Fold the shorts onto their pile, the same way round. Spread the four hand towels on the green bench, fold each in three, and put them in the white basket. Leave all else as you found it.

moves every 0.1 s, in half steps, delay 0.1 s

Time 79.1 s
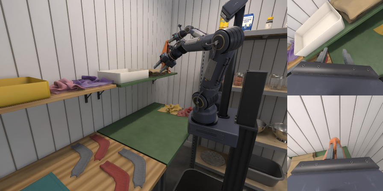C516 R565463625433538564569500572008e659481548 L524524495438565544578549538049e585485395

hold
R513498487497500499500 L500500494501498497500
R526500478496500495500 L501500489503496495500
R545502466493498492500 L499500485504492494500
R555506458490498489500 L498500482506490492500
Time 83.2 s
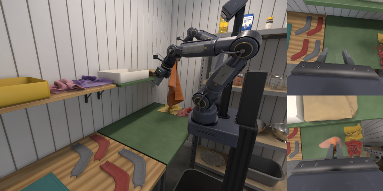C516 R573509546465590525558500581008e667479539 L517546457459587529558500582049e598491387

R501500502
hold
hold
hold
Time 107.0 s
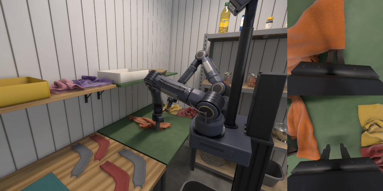C516 R559619553472594519558501582032e623502544 L529648503500600500543500410002e514535449

L498504501
L499502503
L499504503
hold
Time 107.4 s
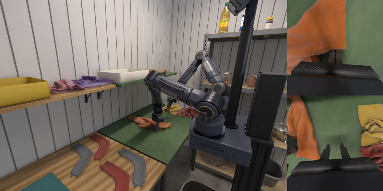C516 R559619553472594519558501582032e623502544 L529648503500600500543500410001e514535449

hold
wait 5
L501482497500500500510
L501466497500498500516
L502466499502488499500
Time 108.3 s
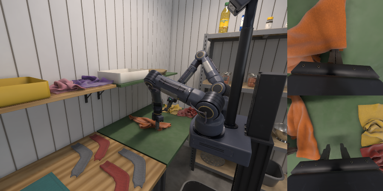C516 R559619553472594519558501582032e623502544 L529646503500600499543499410001e514535449

L502478499504478499518
L502488499504470499500
L502492499504466499507
L502494499504464499500
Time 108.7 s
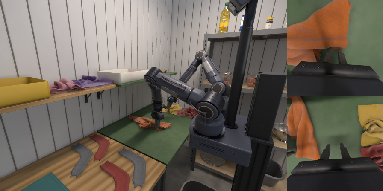C516 R559619553472594519558501582032e623502544 L529642504501600502557501418020e515530447

L502496499504464499500
L502496499504466499500
L502496499504466499504
L502496499504466499500
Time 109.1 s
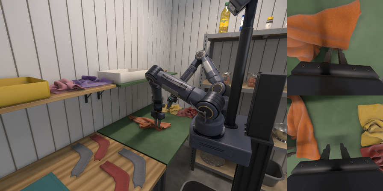C516 R559619553472594519558501582032e623502544 L529642504501600505578502438024e517527447

L502496499506464498500
L502494499506464500500e506490500
L502494499504464501504
L504496501504466499500
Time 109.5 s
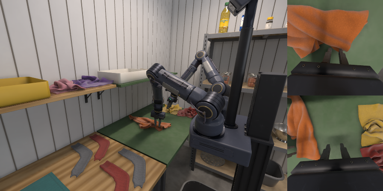C516 R559619553472594519558501582032e623502544 L529641504500600508590504457028e518525448

L504496499504466499500
L504496499504466499500
L504496499504466499504
L502496499506464498500
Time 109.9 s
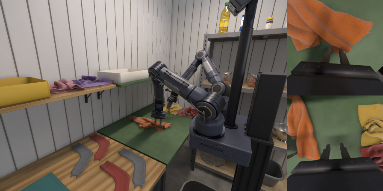C516 R559619553472594519558501582032e623502544 L530640504498599511598504481032e521522449

L502496499506464498500
L504496499504466499500
L504496499504466499503
L503496501504464499500
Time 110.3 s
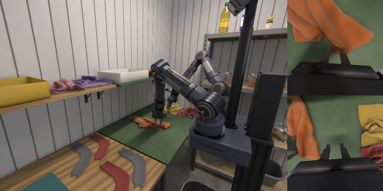C516 R559619553472594519558501582032e623502544 L530640505496599513600503506035e524519451

L502496499504464499500
L504496499504466499500
L504496499504468499503
L504498499504472499500
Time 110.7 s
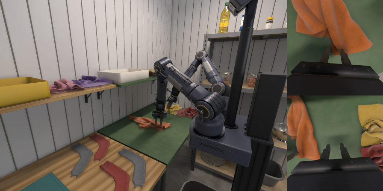C516 R559619553472594519558501582032e623502544 L531639505494599515595501531038e529516453

L501498497504480499500
L501498497502490499500
hold
hold
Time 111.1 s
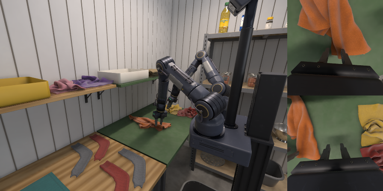C516 R559619553472594519558501582032e623502544 L531639505493599516590500543038e532514455

hold
L508504497501494502500
L513510496501488502500
R501498497 L516520492500484500500
L514528491500482500500
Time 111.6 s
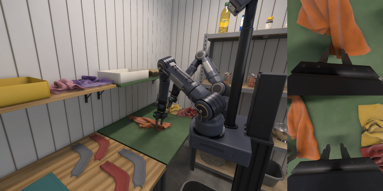C516 R559619553472594519558501582032e623502544 L532640505491598515588500547038e535514458

L509528495
L505524496
hold
hold
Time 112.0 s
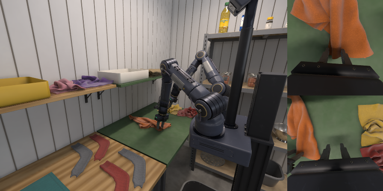C516 R559619553472594519558501582032e623502544 L534646504490598514584501554038e540517463

L499498498
hold
hold
L501502497
L501504497
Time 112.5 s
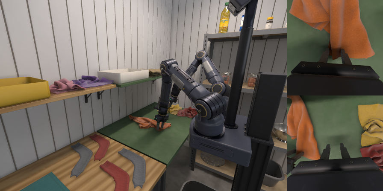C516 R559619553472594519558501582032e623502544 L534646504490598514585500553038e540517463

L502506499
L499506498
L499506498
L499506498
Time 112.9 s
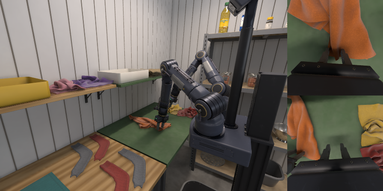C516 R559619553472594519558501582032e623502544 L534648504490598515585500553038e540518464

L501506497
L501506497
hold
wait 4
L501504497500498500494
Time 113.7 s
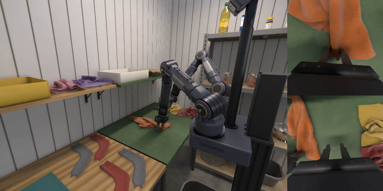C516 R559619553472594519558501582032e623502544 L534648504491598515585500553038e540519464

hold
hold
hold
L499506496
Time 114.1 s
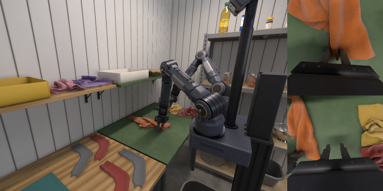C516 R559619553472594519558501582032e623502544 L534648504491598515584500554032e540519464

hold
L499504496501500502495
hold
hold
L499506496498500501500
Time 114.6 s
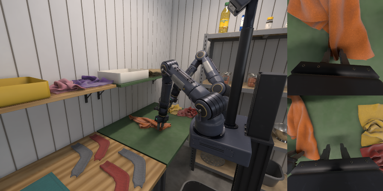C516 R559619553472594519558501582032e623502544 L534648504490598516584500554028e540518464

L499506496498500501494
hold
L498504494
hold
L498506494498500501495
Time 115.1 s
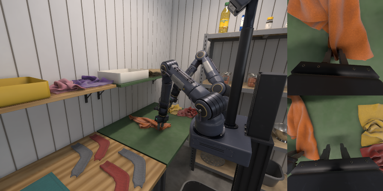C516 R559619553472594519558501582032e623502544 L534648504491598515584500554023e540519464

hold
hold
hold
L498506494501500502493
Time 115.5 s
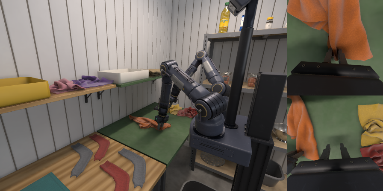C516 R559619553472594519558501582032e623502544 L534648505491598515584500554019e540519464

hold
L499504496
hold
L499506496498500501494
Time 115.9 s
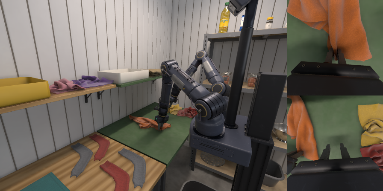C516 R559619553472594519558501582032e623502544 L534648504490598515584500554014e540518464

hold
hold
hold
L501504496500500500497
hold
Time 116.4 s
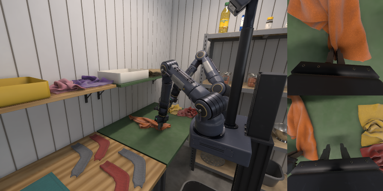C516 R559619553472594519558501582032e623502544 L534648504490598515584500554007e540519464

hold
L499506496
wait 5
L501504496
hold
hold
hold
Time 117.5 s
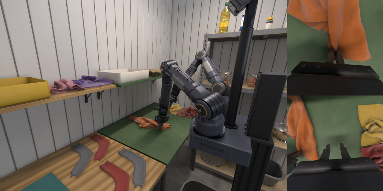C516 R559619553472594519558501582032e623502544 L534648504490598515584500553007e540519464

L499506496
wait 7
L501504496
hold
hold
L499506496
hold
hold
hold
hold
hold
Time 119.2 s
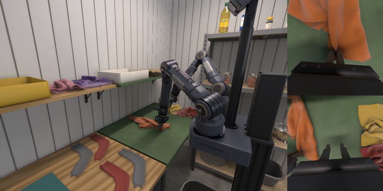C516 R559619553472594519558501582032e623502544 L534648504490598515585500553007e540519464

hold
L499504496
hold
hold
L501506496
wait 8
L499504496
hold
L499506496
hold
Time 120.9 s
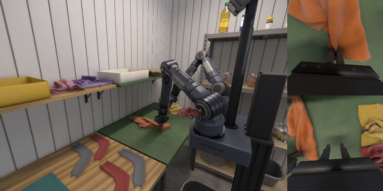C516 R559619553472594519558501582032e623502544 L534648504490598515585500553007e540519464

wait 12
L501504496
hold
hold
L499490490500498500500
L496482482500496500500
L495468474500496500500
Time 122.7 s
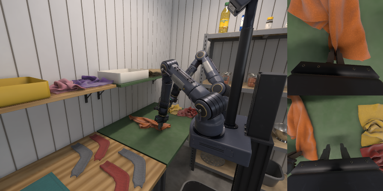C516 R559619553472594519558501582032e623502544 L534647504490598515584500554007e540518464

L495458468500494500500
L491454461500494500500
L490456457498494501500
L487462454498494501500
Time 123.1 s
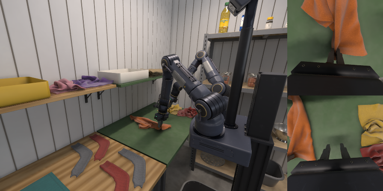C516 R559619553472594519558501582032e623502544 L532638496489598514582500558007e540508456

L485468450500494500500
L484474446500492500500
L481480445500490500500
L481484445500490500500
